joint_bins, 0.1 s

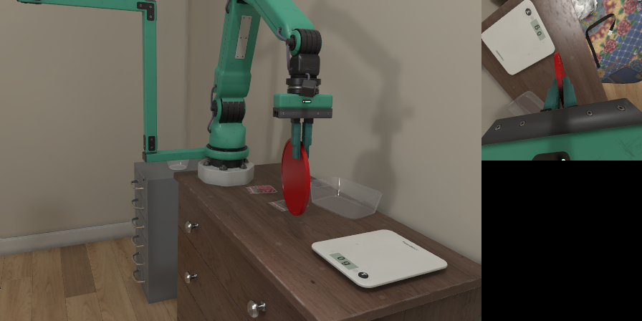R joints 4 12 105 57 11, 437 -29 196, 10 -1 -99, -25 -97 -2, 8. Camera 1123 -503 408, -86 42 -27, 43 90 5

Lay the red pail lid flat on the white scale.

123 126 136 105 103 0
